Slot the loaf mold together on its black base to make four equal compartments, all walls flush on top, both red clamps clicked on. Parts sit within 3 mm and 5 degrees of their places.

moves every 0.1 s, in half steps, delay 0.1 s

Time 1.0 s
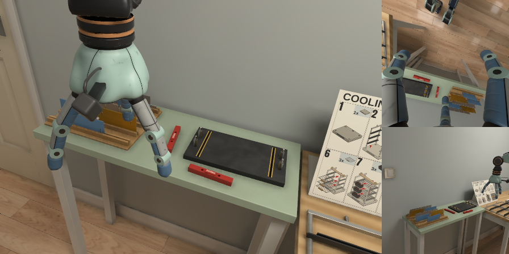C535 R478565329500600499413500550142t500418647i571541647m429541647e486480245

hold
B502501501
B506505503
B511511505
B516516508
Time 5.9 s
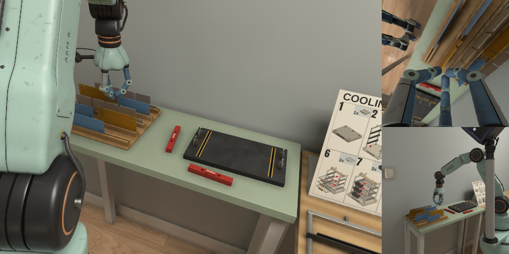C535 R450607436500600499531501595005t500486644i508504643m492504643e457497364

R501540506t500495503i509505504m491505504
R500524500502500499500
hold
R500500500
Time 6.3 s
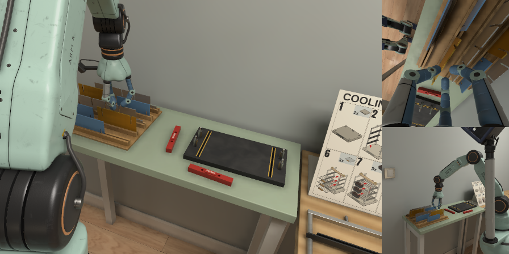C535 R450612437500600500534500594021t500481647i516509646m484509646e457499367

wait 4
R498500501
hold
hold
hold
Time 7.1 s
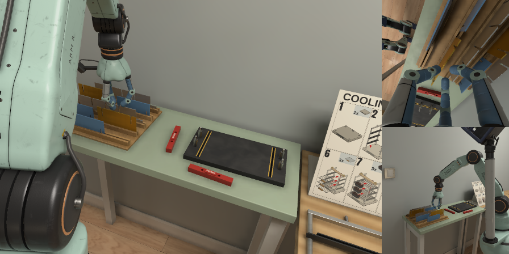C535 R450612437500600500533500594022t500481647i516509646m484509646e456499367

R500510500
R500522500
R499530498
R499532498
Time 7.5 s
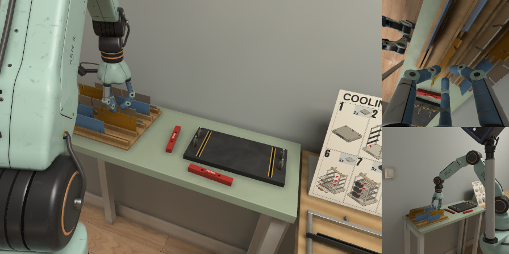C535 R450616437500600500533500594022t500481647i516509646m484509646e456500368

R500528500
R501524497t500506500i496498500m504498500
R499516498
R499508498t500506500i496498500m504498500
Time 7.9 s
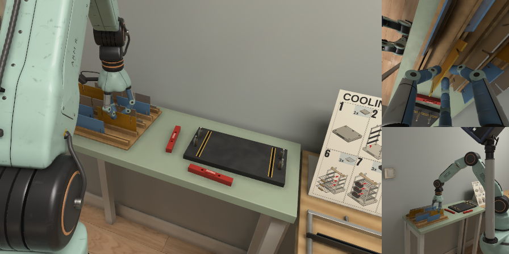C535 R450622437500600500533500594015t500485647i514508647m486508647e456502371

Rt500506500i496498500m504498500
Rt500505500i496498500m504498500
Rt500506500i496497500m504497500
Rt500500499i495497500m500499500
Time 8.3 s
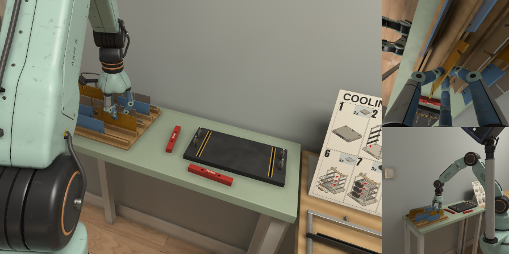C535 R450622436500600500533500594007t500490648i510507647m490507647e456502371

Ri495496500
Ri494496499
Rt500509497i492495495m508495496
Rt500520489i481488484m522488485
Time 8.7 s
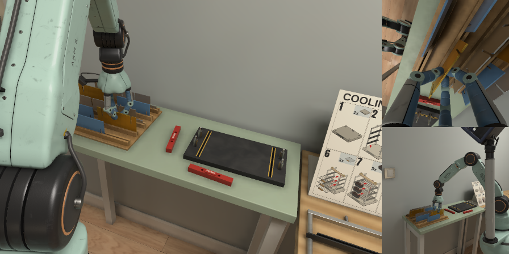C535 R450622436500600500533500594003t500489647i505505647m490505646e456502371

Rt500529482i472482473m531482474
Rt500530479i471480470m532481471
R500496500t500529480
R500482500t500528480i470480470m530481472
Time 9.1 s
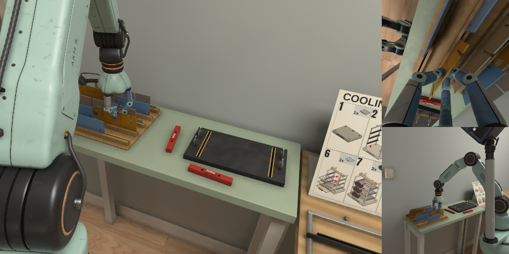C535 R450622436500600500533500594000t500492646i504505645m494505645e456502371

R503462501500502500500
R516442496500506500500
R536432491500510500500
R560442485500520500500
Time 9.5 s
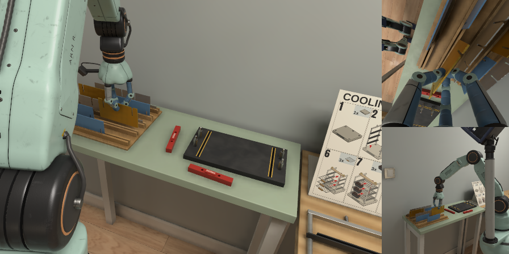C535 R454610435500600500537500593000t500492646i504505645m494505645e458497364

R580458481500528500500
R588474480499532503500
R587486478499534503500
R591494476500536500500
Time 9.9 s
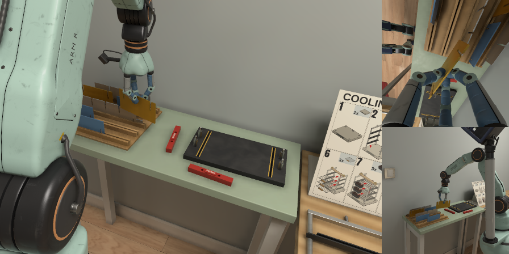C535 R472604431498600501558501582000t500492646i504505645m494505645e464494358

R592498478500536500500
R592498478500536500500
R592500478501534497500
R587500478501534497500
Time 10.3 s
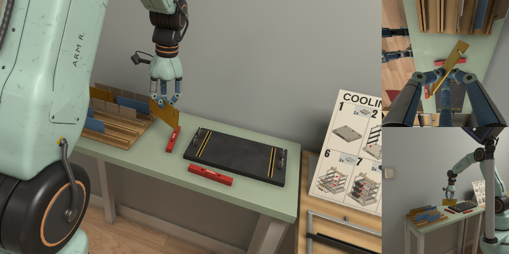C535 R493604426498600502578500563000t500492646i504505645m494505645e470493356

R587500478500534500500
R590500479500534500500
R589500477502534499500
R589500477502536499500
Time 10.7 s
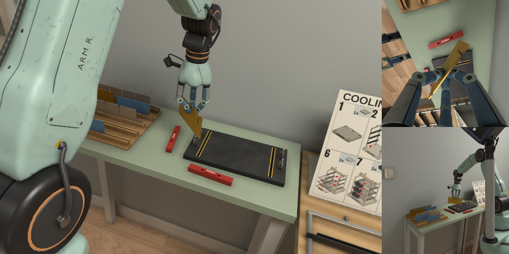C535 R512604421498600503592500540000t500492646i504505645m494505645e477495356

R589500477500536500500
R590498479500534500500
R590500479502534499500
R592500478501534497500
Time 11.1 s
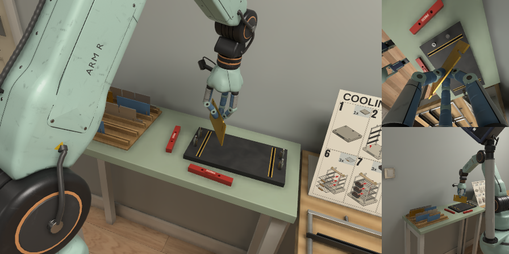C535 R532604416498600504599501515000t500492646i504505645m494505645e485498356

R591500476501536497500
R587502478502534499500
R587506478502534499500
R592512478501534497500
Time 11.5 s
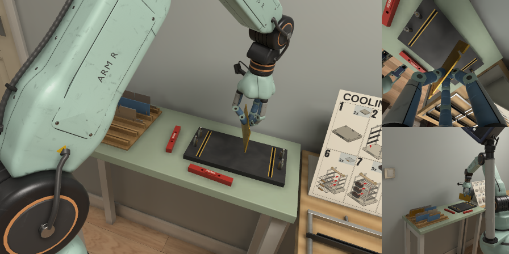C535 R552604411500600505599501488000t500492646i504505645m494505645e494503356

R590520479501532497500
R579536480500524500500
R566550484500516500500
R540550491
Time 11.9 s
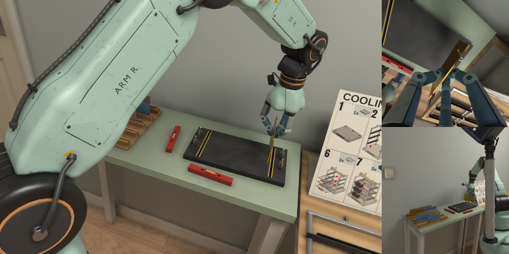C535 R569612407500600505595501469000t500492646i504505645m494505645e506512358

R516538496501502497500
R502520499
hold
hold
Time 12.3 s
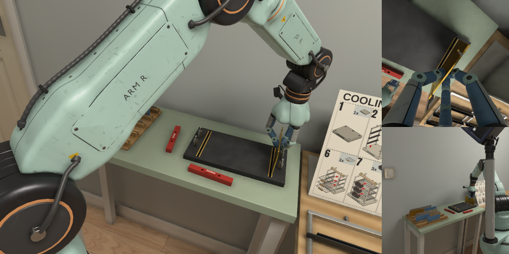C535 R571617407502600505595500469000t500492646i504505645m494505645e508514359

hold
R498506501501498502500
R496512505501496502500
R497514504501496502500
R498512501
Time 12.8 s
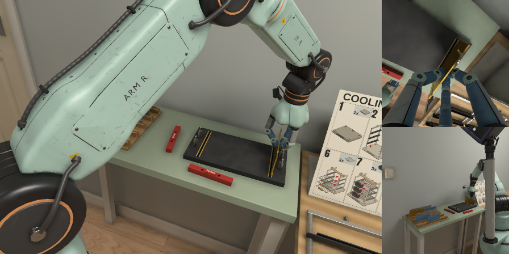C535 R571619407501600505595501470000t500492646i504505645m494505645e508515359

R500508496
R500504496
R499504498498500501500
R499508503494500501500
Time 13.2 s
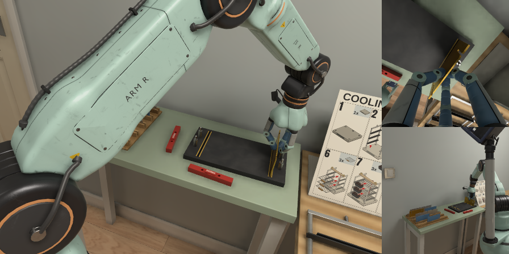C535 R571621407500600505596502471000t500492646i504505645m494505645e509516360

R501512506494500501500
R503512505495500503500
R502508504496500502500
hold
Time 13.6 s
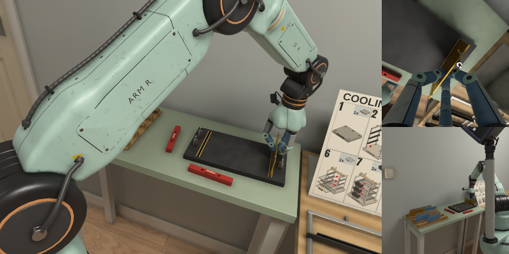C535 R571623408499600501596502471000t500492646i504505645m494505645e510519362

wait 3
R500500500t500522486i476484479m524485480
Rt500508496i491494494m509494495
R500498500t500499500i501500500m499500500
Rt500497500i503501500m498501500
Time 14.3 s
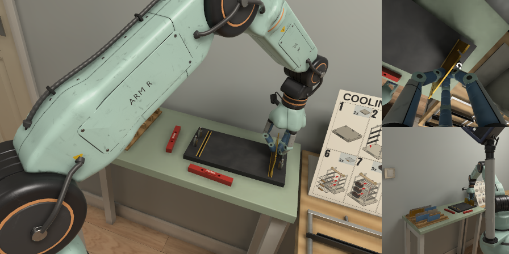C535 R571623408499600501596502471000t500491647i505505646m494505645e510519362

Rt500496499i504502499m496502499
Rt500491499i509504500m493503500
Rt500491500i509503501m493503501
Rt500495500
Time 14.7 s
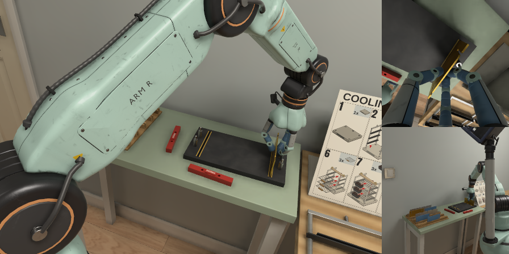C535 R571623408499600501596502471013t500484646i511508646m488508645e510519362

Rm497501501
hold
R500498500i501500500
R502482499
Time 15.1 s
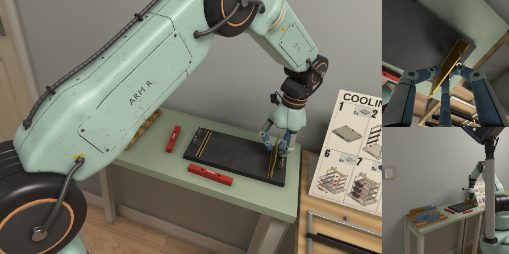C535 R571623408499600501596502471021t500481646i516509647m484509646e510519362

R504460500
R491436505
R469424514
R436444528
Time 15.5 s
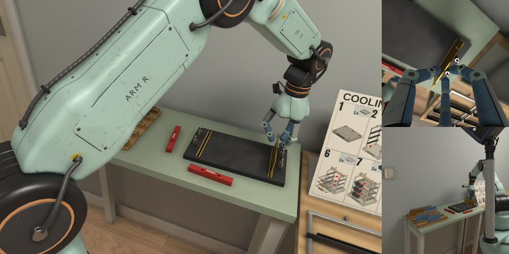C535 R568610409499600501596501471022t500481646i516509647m484509646e506513360

R410474539498496501500
R402494546498488501500
R400498546500480500500
R399500545500472500500
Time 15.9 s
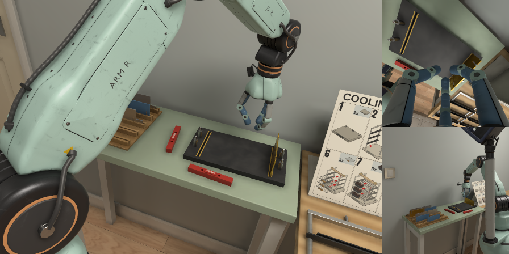C535 R548607418499600500598501479022t500481646i516509647m484509646e494506361

R399500545500466500500
R398500546499464503500
R398500547499464503500
R400500546500464500500
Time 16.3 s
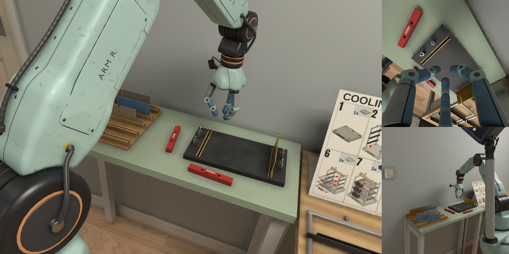C535 R525607428499600500600501506022t500481646i516509647m484509646e484503364

R399500545500464500500
R398500546501464502500
R399500545501464502500
R401500544500464500500
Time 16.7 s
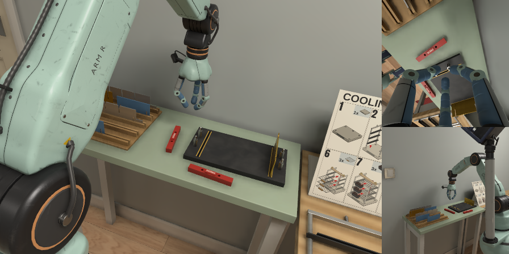C535 R503607438500600500595500533022t500481646i516509647m484509646e476502367

R398500547500462500500
R398500547501464502500
R398502546501464502500
R398500546501464502500
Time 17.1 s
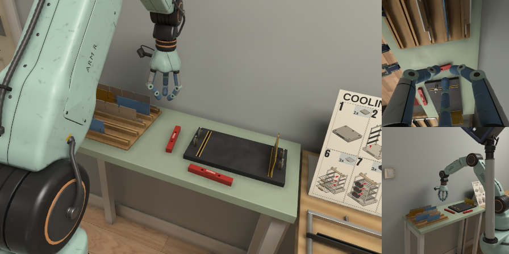C535 R481607448500600500582500557022t500481646i516509647m484509646e468505372

R396500546501462502500
R398502546500464500500
R400500546500464500500
R399500545501464502500
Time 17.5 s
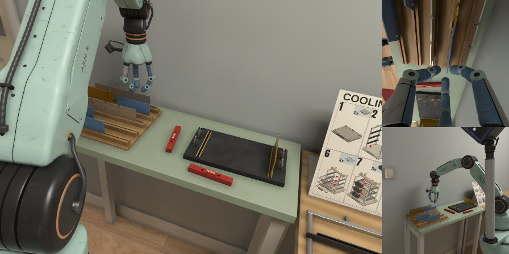C535 R458607459500600499563500578022t500481646i516509647m484509646e459510379

R398500546501464502500
R399500545501466502500
R399502545502468499500
R406508544502476499500
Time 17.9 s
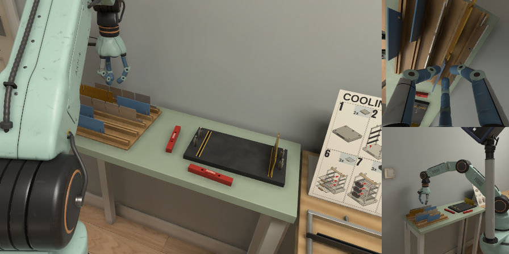C535 R436607468501600500540500592022t500481646i516509647m484509646e449519386

R416516538501484502500
R446526525
R474532511
R493522504
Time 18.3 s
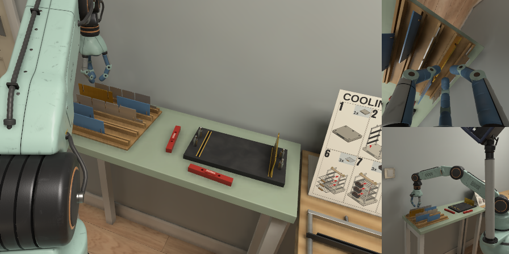C535 R423612474500600500534500594022t500481646i516509647m484509646e442529392

hold
hold
R502500499
R502502499
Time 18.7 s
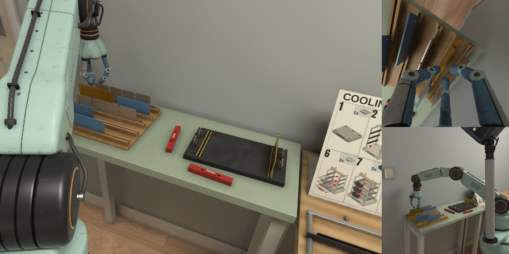C535 R423613474500600500534500594022t500481646i516509647m484509646e442529392

R500510500
R498520501
R497528499
R499530498
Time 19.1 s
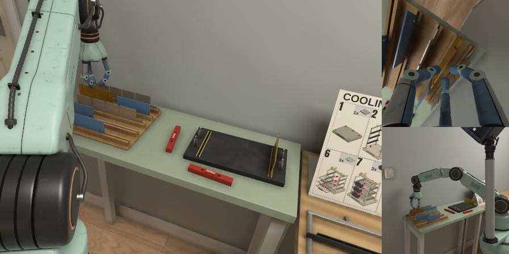C535 R423617474500600500534500594022t500481646i516509647m484509646e442531393

R502528499
R500522500t500504500i496498500m504498500
R499514498
R499508498t500504500i496497500m504498500
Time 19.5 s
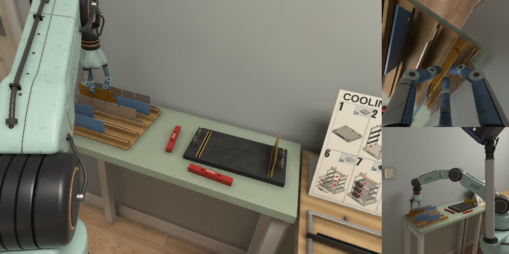C535 R423622474500600500534500594016t500484646i514508647m487508647e442532393

Rt500504500i495497500m504497500
Rt500504500m504497500
Rt500504500i495497500m504497500
Rt500504501i495497500m505498500
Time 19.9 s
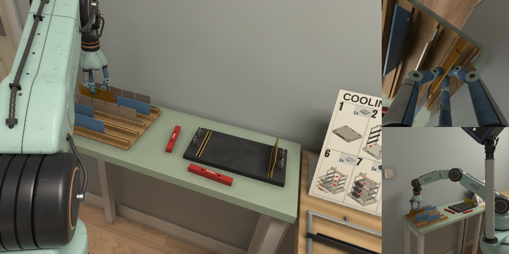C535 R423622474500600500534500594006t500488646i509505647m491505647e442532393

Rt500499500i495497500m505497500
Rt500501499i498499499m503498499
Rt500512493i486491490m513492491
Rt500523486i474485477m525485478
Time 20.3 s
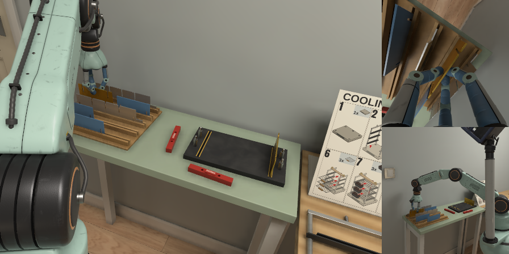C535 R423622474500600500534500594001t500488646i506504647m494504647e442532393

Rt500529480i467481467m532481468
Rt500528481
R500496500t500527482i468482469m531482470
R500480500
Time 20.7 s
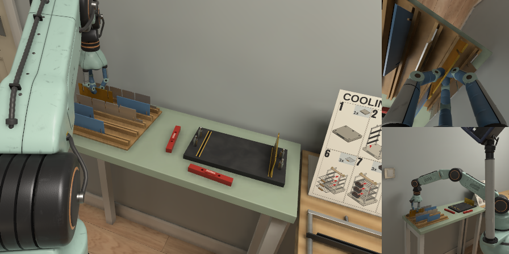C535 R423622474500600500534500594000t500491645i505503646m495503645e442532393

R500460500
R503434496500494500500
R509416495500488500500
R523408488500480500500
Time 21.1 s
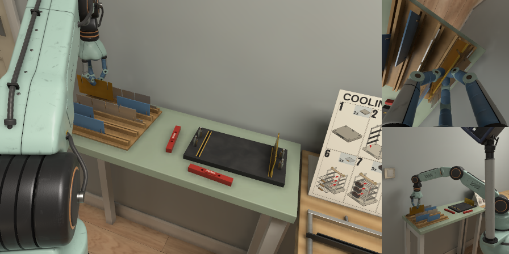C535 R424609473500600500530500596000t500491645i505503646m495503645e442527390

R537414481500470500500
R557438471498466501500
R573464463498464501500
R583484460500464500500
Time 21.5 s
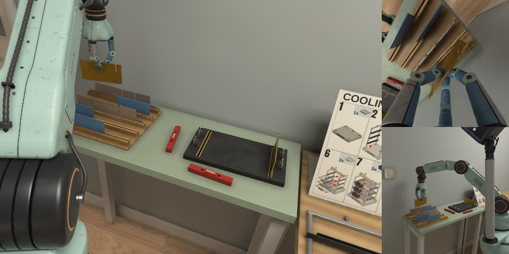C535 R436595467499600500505500600000t500491645i505503646m495503645e449515383

R585494459500464500500
R584498457498466501500
R584500457498466501500
R582500458498464501500
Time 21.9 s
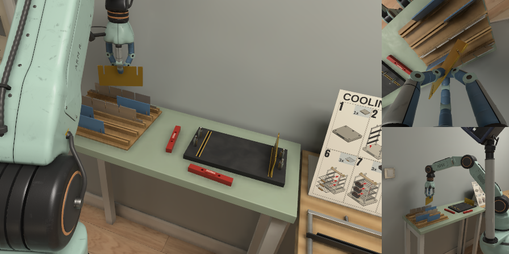C535 R454594458498600500479499598000t500491645i505503646m495503645e458506375

R586498456497462499500
R585498459499464498500
R585500459500464500500
R586500456498464501500
